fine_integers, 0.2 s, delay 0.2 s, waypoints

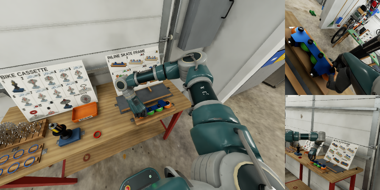R 421 -138 49, -1 0 -100, -93 -36 0, 14, tips 17 26 106, 17 67 108, 6 43 74, -10 40 66, -21 39 60. Base. Head -23 48. Camera 127 -32 570, 62 -26 -74, -39 -92 0
42134,-13800,4860,25906,-17747,-100,1409,1683,2632,10649,1732,6747,10784,612,4335,7375,-987,4020,6600,-2100,3908,5951,0,0,0,-3956,8351

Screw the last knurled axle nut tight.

42167,-13922,4862,25915,-17713,65,1412,1693,2634,10650,1728,6742,10786,611,4382,7350,-998,4016,6556,-2103,3907,5889,-6,-2,1,-3935,8347
